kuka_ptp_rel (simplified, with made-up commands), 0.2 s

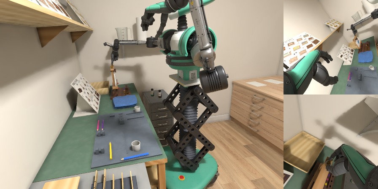R joints 90 81 -83 73 58 -77 90, 480 -672 1069, 25 8 -96, 0 -100 -9, 6, tips 15 32 124, 15 62 125, 6 44 75, -10 40 66, -21 39 60. L joints 29 58 41 121 117 -98 -8, 300 302 1326, 30 -40 -87, -51 71 -50, 57, tips 15 -11 124, 23 -83 126, 6 -82 126, -10 -40 66, -21 -39 59. Torso joints 321. Base. Camera 488 1038 1315, -16 -93 -34, -98 19 -8

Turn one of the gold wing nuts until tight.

R: PTP_REL {A1 -2.12, A2 -2.37, A3 0.46, A4 2.13, A5 -6.46, A6 -7.87, A7 27.30}
R: GRIP(3.6)
L: PTP_REL {A1 0.02, A2 0.04, A3 -0.09, A4 -0.01, A5 -0.02, A6 0.06, A7 -0.01}
